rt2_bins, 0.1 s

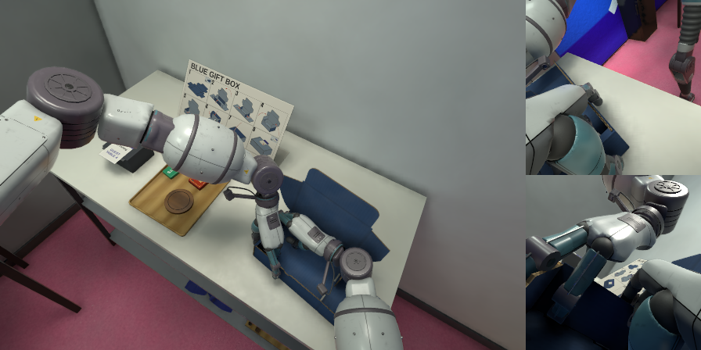R 684 32 39, 16 62 -77, 18 75 64, 37, tips 22 17 143, 23 94 144, 9 54 93. L 599 65 37, -3 21 -98, 43 88 18, 49, tips 21 -48 153, 30 -160 130, 3 -75 155. Camera 264 -98 883, 53 28 -80, 54 -84 7

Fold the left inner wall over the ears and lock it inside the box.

0 128 127 126 129 128 128 184 128 128 128 128 129 128 128 128 128 128 128 128 128 128 128 157 128 128 128 128 128 128 127 128 129
